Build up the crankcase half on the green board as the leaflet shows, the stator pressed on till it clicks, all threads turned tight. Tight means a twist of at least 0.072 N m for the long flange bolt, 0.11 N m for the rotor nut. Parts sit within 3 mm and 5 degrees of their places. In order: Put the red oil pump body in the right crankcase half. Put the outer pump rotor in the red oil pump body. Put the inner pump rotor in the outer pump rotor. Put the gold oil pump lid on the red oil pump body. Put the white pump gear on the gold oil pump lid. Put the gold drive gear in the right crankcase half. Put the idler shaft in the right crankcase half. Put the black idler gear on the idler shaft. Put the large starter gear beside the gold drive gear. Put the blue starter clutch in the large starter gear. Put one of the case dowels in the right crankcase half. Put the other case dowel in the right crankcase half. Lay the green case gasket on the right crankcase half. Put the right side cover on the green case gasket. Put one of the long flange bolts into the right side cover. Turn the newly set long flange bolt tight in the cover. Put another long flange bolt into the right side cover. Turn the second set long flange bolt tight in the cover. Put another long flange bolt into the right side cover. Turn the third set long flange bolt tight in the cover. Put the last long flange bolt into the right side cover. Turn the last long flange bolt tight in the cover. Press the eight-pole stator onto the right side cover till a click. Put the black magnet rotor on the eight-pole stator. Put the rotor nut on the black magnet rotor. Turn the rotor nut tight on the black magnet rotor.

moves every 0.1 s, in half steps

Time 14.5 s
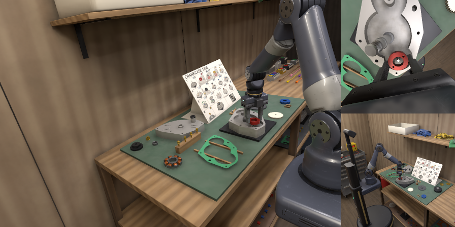C524 R582630486500600500597500525053e596510431

R500512500
R500514500
R501514499
R501514499
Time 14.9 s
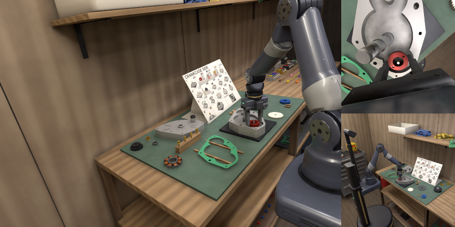C524 R582634486500600500597500525053e595511433

R501512499
hold
hold
R500500500
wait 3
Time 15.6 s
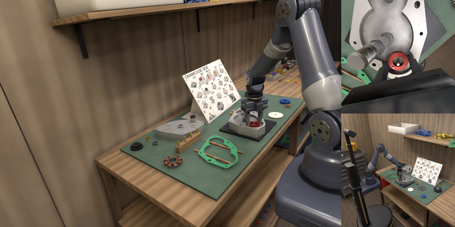C524 R582635486500600500597500525053e595512434

R501500499500500500510
R501500499500500500505
hold
hold
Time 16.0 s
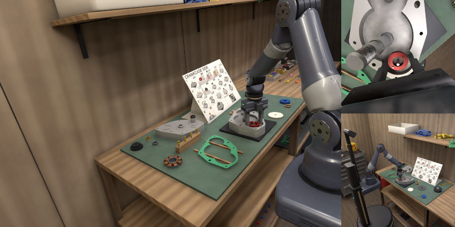C524 R583635486500600500597500525058e595512434

R500484500
R499460499
R490442498500500500490
R475432499
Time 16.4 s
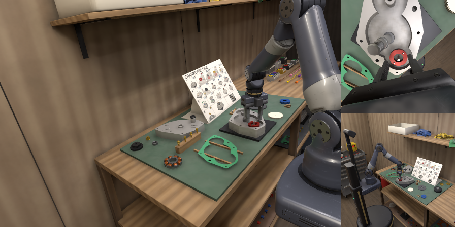C524 R582628486500600500597500525049e596509429

R446444498
R412470497
R388490497
R376502498
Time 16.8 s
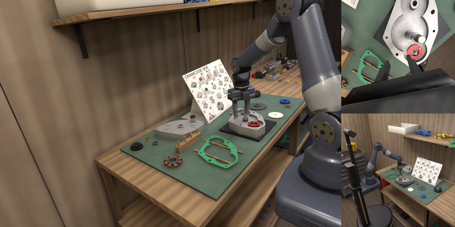C524 R564620486500600500597500525048e589508426

R374508497
R371510497501498501500
R373510498
R377508497
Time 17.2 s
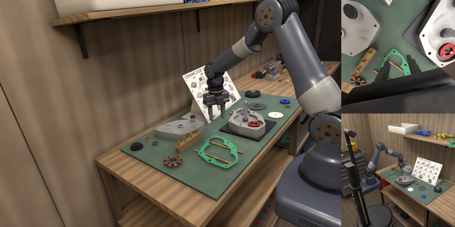C524 R539622485500600501597500526048e575514429

R377508497
R374508497
R376508498
R377508497
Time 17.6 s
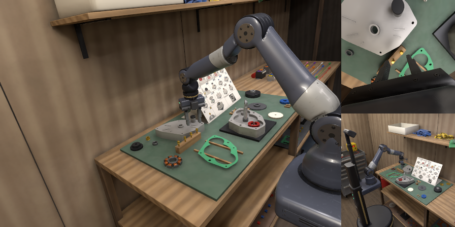C524 R508624485500600500597500526048e560525432

R377508497500498503500
R377508497
R380510497
R394512497
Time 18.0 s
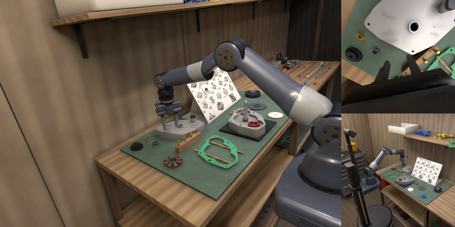C524 R480626484500600500596500527048e544542435

R407516499
R425526499
R448536499
R473540500
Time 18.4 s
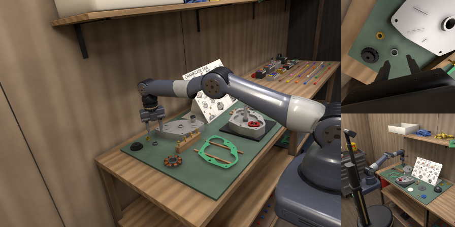C524 R465631483500600500596500527048e533565436

R490536501
R497516500
R500504500
hold
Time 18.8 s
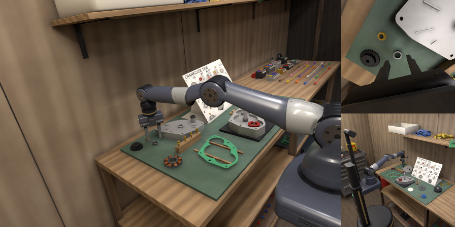C524 R462637483499600500596501527048e532570437

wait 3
R503496500
R504496502
hold
hold
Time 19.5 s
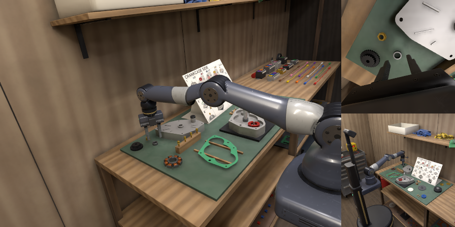C524 R462637484499600500596501527048e532570437

hold
R500508503506500500500
R498518507511500503500
R498524507510498502500
R500524503507498502500
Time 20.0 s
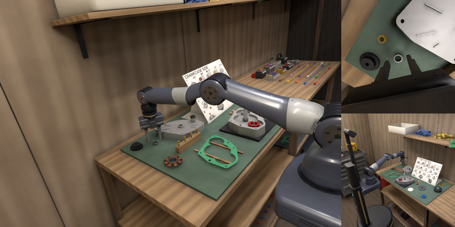C524 R461640485498600506596500527048e532568436

R501522501
R503514500
R503508500
hold
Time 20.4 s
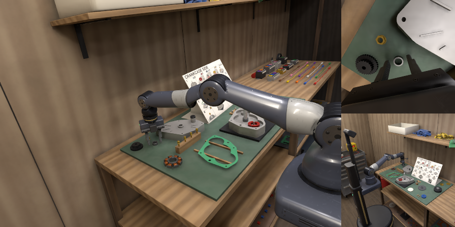C524 R461644485498600507596500528048e532568436

hold
R503498500500502500473
hold
hold
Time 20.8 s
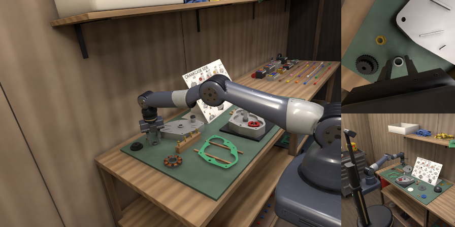C524 R461644485498600507596500527033e532569436

hold
hold
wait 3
R503478500
R507456499
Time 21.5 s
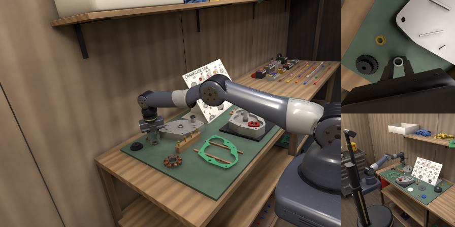C524 R461643485498600507596500527026e532568435

R518446499
R533450500500502500500
R555452501500504500500
R578456502500506500500
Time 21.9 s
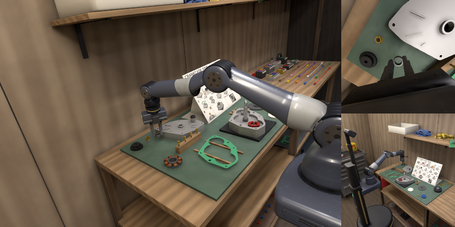C524 R468632485498600508597500525026e537553434

R600460502499508501500
R619466502497510500500
R626470500499510499500
R626472500500510497500
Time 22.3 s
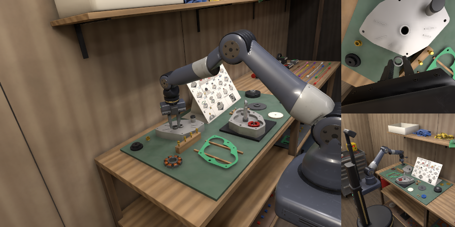C524 R492625486497600507598501519026e552531432

R626474500500508497500
R626478501499508499500
R626484501500510500500
R624488502500510500500
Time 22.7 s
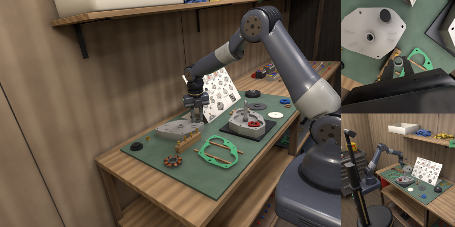C524 R516621486498600507599501513026e568517429

R626492501499510499500
R627496499499510499500
R626502500501510499500
R624506502501510499500
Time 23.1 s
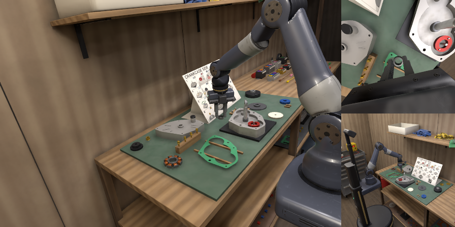C524 R547620486499600508600501504026e582510425

R627508502499510499500
R624508502499510499500
R610510501501510499500
R592512499501508499500
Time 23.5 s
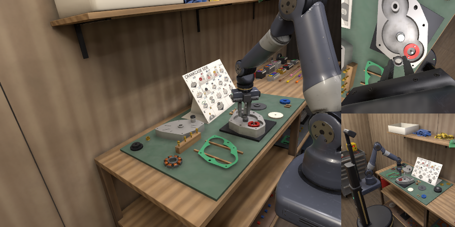C524 R571622487499600507600501498026e593507424

R562520500
R533524500
R511516500
R503506500500502500500
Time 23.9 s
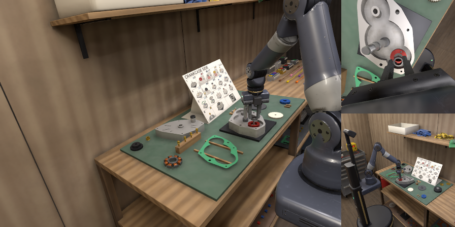C524 R583626487500600508600500495026e596507426

R500500500
hold
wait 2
R499500499
R499502499
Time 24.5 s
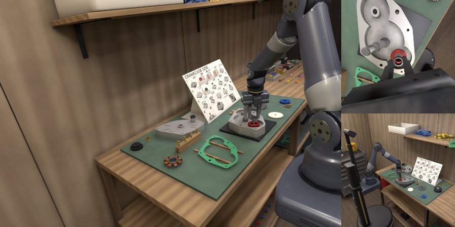C524 R582627487500600508600500494026e596507426

hold
hold
hold
R501508499
R501516499
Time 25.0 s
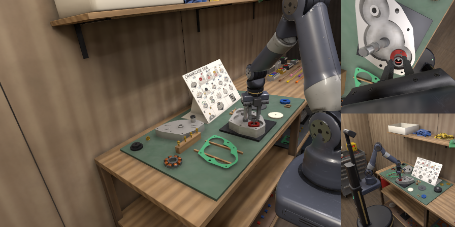C524 R582628487500600508600500494026e596508427

R500518500
R500516500
R501518499
R501516499
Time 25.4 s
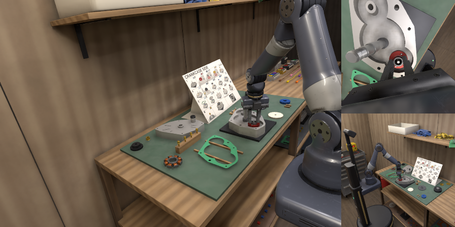C524 R582632487500600508600500494026e595509430

R500508500
hold
hold
hold
R501500499500500500510
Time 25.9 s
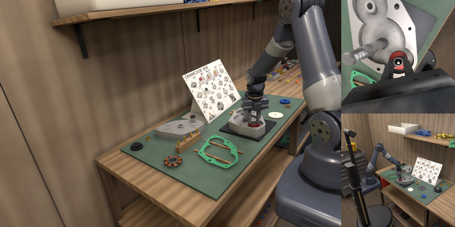C524 R582633487500600508600500494026e595510431

R501500499500500500508
hold
hold
R501488499
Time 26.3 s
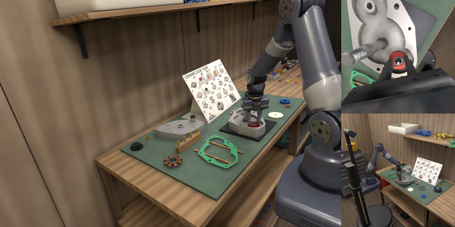C524 R582633487500600508600500494034e595510431

R501472499
R512462489
R528464474
R535476467
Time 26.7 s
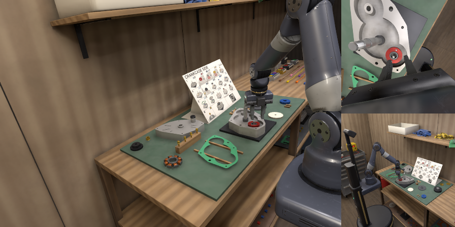C524 R586626483500600508600500494034e598506424

R529488473
R519496482
R509500492
hold
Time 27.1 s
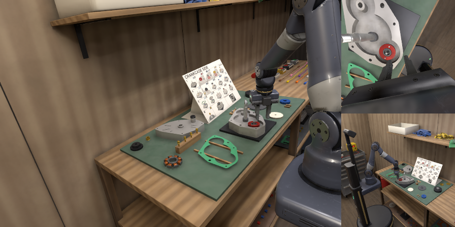C524 R590625480500600508600500494034e600504420

hold
hold
B500497500
B500491500
B500483500
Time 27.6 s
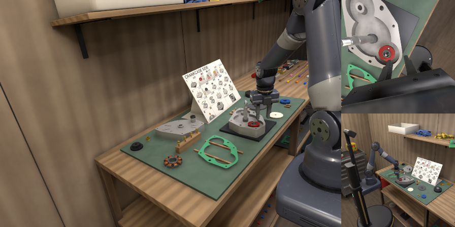C524 R591625481500600508600500494034e601504421

B501477501
B501471501
B501464501
B500458501
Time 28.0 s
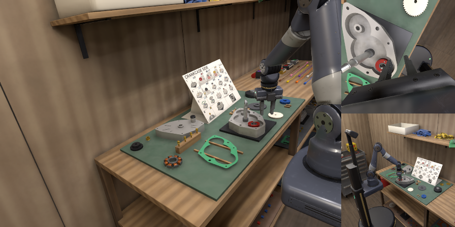C524 R600625492500600508600500495034e609504431

B501453501
B501448501
B501444501
B501441501
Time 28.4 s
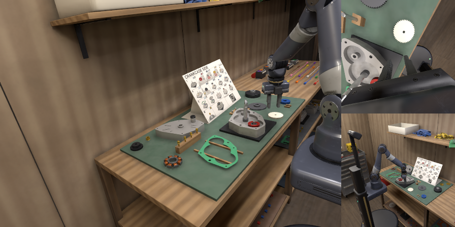C524 R616625510500600508600500495034e624504448

R501500499 B502437501
B502434501
B501432501
B501429502
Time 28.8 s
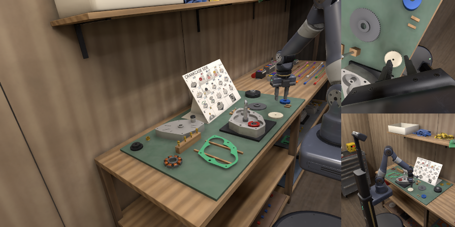C524 R635625532500600508600500495034e643504469

B502429502
B502428501
B501429501
B501429502
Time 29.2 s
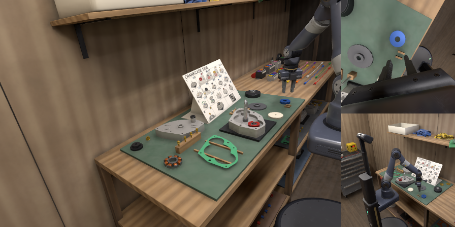C524 R653625552500600508600500496034e664504493

B502430502
B502433501
B501436501
B501440501
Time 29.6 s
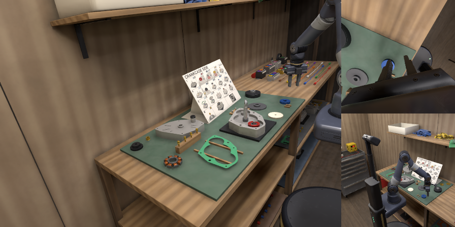C524 R674625577500600508600500496034e683504515

B501442501
B501447501
B501452501
B501458501
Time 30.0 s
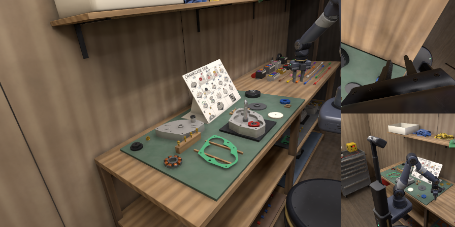C524 R687625593500600508600500496034e698504533

B501463501
B501470501
B501476500
B500482500
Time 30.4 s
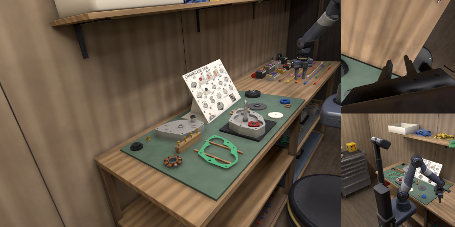C524 R696625604500600508600500497034e707504544

B500488500
hold
hold
hold
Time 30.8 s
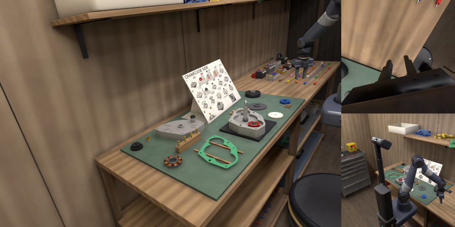C524 R698625606500600508600500497034e709504546

hold
hold
R484486503500504503503
R460476509497510505500
R425484515494520511500
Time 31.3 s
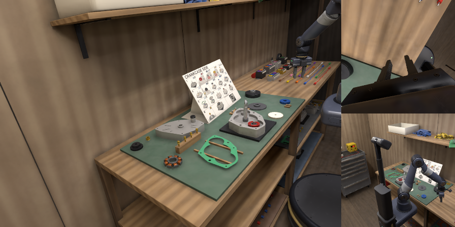C524 R694622607498600507600502493037e708504546

R397498522490526516500
R379506527489530518500
R374506526486532518500
R372506525485534519500
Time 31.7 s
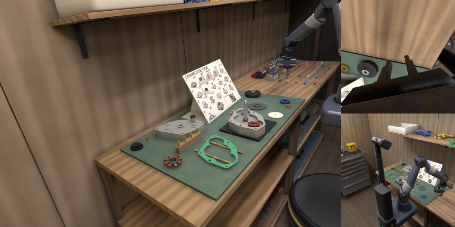C524 R669623612487599500595512471037e700509554

R372506525485532519500
R372506528483532517500
R372506528482532516500
R372506528482532516500
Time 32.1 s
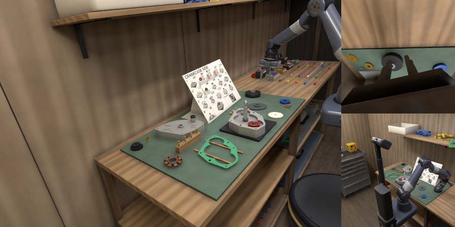C524 R640624618474596492583518447037e688518563

R374506526482532516500
R371504526479532516500
R374504526478532514500
R372504528478530514500
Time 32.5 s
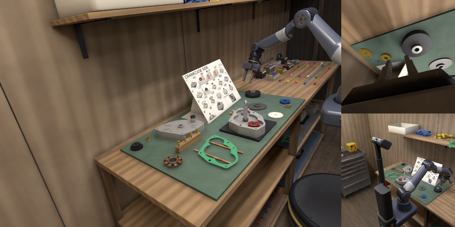C524 R612625624462591485566515426037e676532572

R375504528477530513500
R379508527477528513500
R388514524478526511500
R414524520484520509500
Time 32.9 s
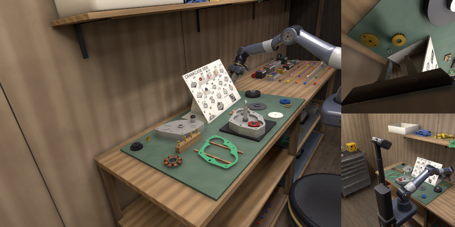C524 R586627629451584478548505412037e664553579

R440534513488514508500
R467540508493510504500
R486540505497504503500
R496524501
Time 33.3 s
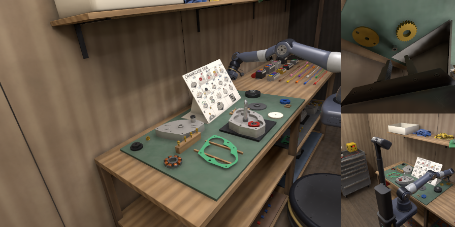C524 R576635632447582476542500409037e660569582

hold
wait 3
R503498500
hold
hold
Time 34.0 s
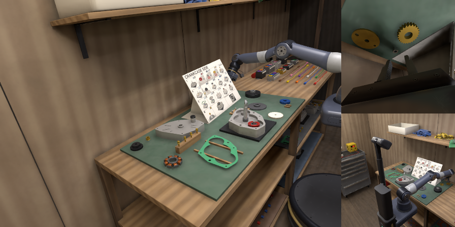C524 R576636632447581476542501409037e660570582

hold
R503506500500510500500
R504516502500516500500
R504522502500514500500
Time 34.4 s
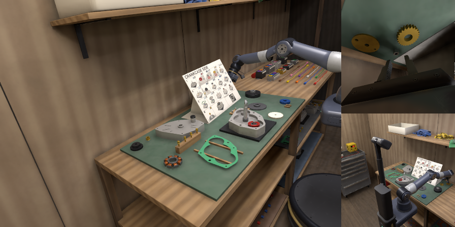C524 R577638632445581480536501407037e660567581

R503524503499510501500
R501520501499506501500
R503516500
R501508499
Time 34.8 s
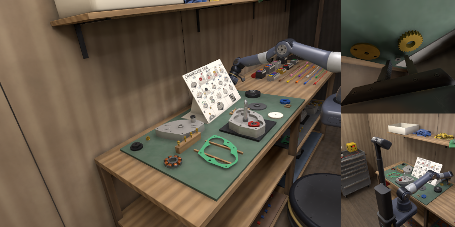C524 R577643633444581482531500405037e660568582

hold
hold
R501498499500500500472
hold
hold
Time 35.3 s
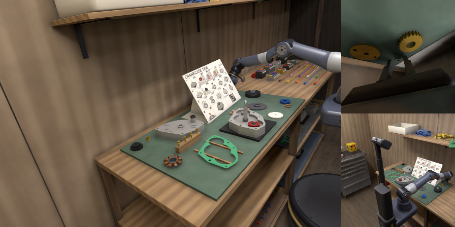C524 R577643633444581482531500405027e660568582

hold
hold
hold
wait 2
R516482491501502499500
